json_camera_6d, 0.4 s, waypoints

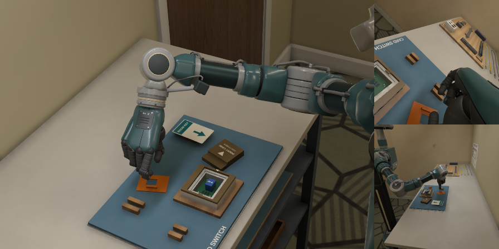R -72 97 1232, 4 81 59, -31 57 -76, 19, tips 16 23 106, 17 70 107, 6 44 74, -10 40 66, -21 39 59. Camera 920, -6 -77 -64
{"arm": {"position": [-0.072, 0.097, 1.232], "rotation": [0.951, 0.147, -0.273, -0.307, 0.574, -0.759], "gripper": 0.019, "thumb": [0.016, 0.023, 0.106], "index": [0.017, 0.070, 0.107], "middle": [0.006, 0.044, 0.074], "ring": [-0.010, 0.040, 0.066], "little": [-0.021, 0.039, 0.059]}}

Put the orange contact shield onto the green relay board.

{"arm": {"position": [-0.097, 0.105, 1.243], "rotation": [0.966, 0.125, -0.228, -0.258, 0.573, -0.778], "gripper": 0.015, "thumb": [0.016, 0.025, 0.106], "index": [0.017, 0.069, 0.107], "middle": [0.006, 0.044, 0.074], "ring": [-0.010, 0.040, 0.066], "little": [-0.021, 0.039, 0.060]}}
